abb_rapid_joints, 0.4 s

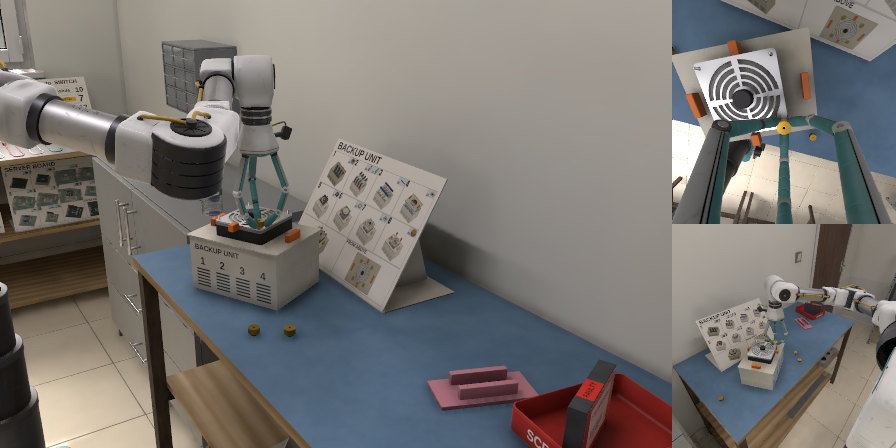R joints 71 50 -68 118 82 -102 167, 523 -211 999, 0 0 -100, -22 -98 0, 15, tips 0 -14 198, 12 7 199, -13 8 199. Torso joints 417. Base. Camera -37 -1368 1463, 51 79 -35, 84 -54 1
MoveAbsJ [70.7,50.2,-67.9,117.8,81.5,-101.6,166.8], vmax, fine, tool0;
g_MoveTo 15.4;
Set_thumb [0.0,-13.9,198.3];
Set_index [11.5,7.3,198.5];
Set_middle [-12.6,7.9,198.9];
Set_torso [417.0];
Set_base [0.0,0.0,0.0];

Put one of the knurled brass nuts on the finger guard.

MoveAbsJ [70.9,50.3,-68.3,117.7,81.6,-101.4,154.3], vmax, fine, tool0;
g_MoveTo 16.9;
Set_thumb [0.0,-15.2,198.3];
Set_index [12.6,8.3,198.6];
Set_middle [-13.8,8.8,199.0];
